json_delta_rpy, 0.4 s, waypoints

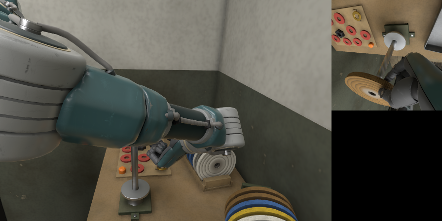R 358 -273 261, -32 95 5, -2 4 -100, 0, tips 16 37 124, 16 58 125, 7 45 63, -10 43 56, -22 42 51. Base. Camera 135 -718 527, 48 80 -36, 86 -50 4

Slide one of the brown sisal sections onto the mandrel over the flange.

{"arm": {"position": {"x": 1.1, "y": -1.5, "z": -9.3}, "rotation": {"roll": 0.0, "pitch": 0.1, "yaw": 0.0}, "thumb": {"thumb_x": 3.4, "thumb_y": 23.9, "thumb_z": -10.7}, "index": {"index_x": 4.9, "index_y": -23.7, "index_z": -10.8}, "middle": {"middle_x": 0.0, "middle_y": 0.0, "middle_z": -0.1}, "ring": {"ring_x": -0.2, "ring_y": -0.2, "ring_z": -0.1}, "little": {"little_x": 0.5, "little_y": -0.5, "little_z": 0.3}}}
